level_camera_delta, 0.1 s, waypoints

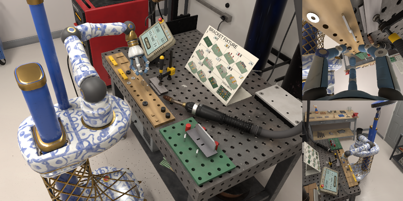R -51 906 1263, 28 81 -51, 81 -49 -33, 36, tips 0 -26 147, 22 13 146, -22 13 147. Base. Camera 1031, 0 66 75, 100 0 0

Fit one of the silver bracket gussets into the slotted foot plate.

R490520540494507493499t500500500i499500499m500500500 B500500500
